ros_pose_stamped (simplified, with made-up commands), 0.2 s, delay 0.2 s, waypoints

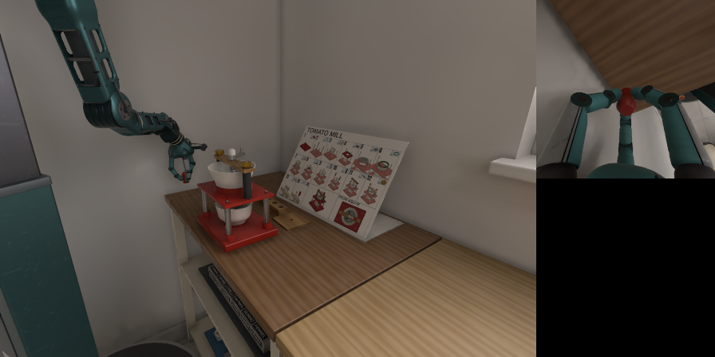R 487 125 72, 9 0 -100, -100 -1 -9, 16, tips 0 -15 151, 15 9 152, -15 8 151. Base. Camera -294 -672 420, 83 45 -32, 47 -88 -1
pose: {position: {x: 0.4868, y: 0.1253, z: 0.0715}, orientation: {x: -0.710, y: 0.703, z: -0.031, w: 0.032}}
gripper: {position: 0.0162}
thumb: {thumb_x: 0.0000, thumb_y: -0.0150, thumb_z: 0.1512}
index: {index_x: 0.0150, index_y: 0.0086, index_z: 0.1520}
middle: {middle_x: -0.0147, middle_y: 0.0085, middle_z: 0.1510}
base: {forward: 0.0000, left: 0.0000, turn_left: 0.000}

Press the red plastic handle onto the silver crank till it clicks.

pose: {position: {x: 0.4730, y: 0.0740, z: 0.1238}, orientation: {x: -0.622, y: 0.782, z: -0.025, w: 0.028}}
gripper: {position: 0.0016}
thumb: {thumb_x: 0.0000, thumb_y: 0.0056, thumb_z: 0.1392}
index: {index_x: -0.0127, index_y: -0.0072, index_z: 0.1325}
middle: {middle_x: 0.0111, middle_y: -0.0066, middle_z: 0.1331}
base: {forward: -0.0007, left: 0.0000, turn_left: 0.000}
